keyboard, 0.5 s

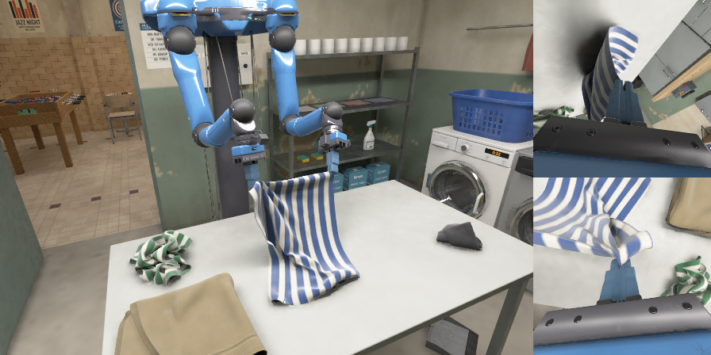R -52 390 867, 12 95 -29, -69 -13 -72, 3. L 211 392 972, -8 73 -68, 55 -54 -64, 2. Base. Camera 1476, -1 39 92, 100 3 0

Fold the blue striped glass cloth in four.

R> a9 f18 w20 i1 q1 j1 L> a9 f18 w20 i1 l1 x2
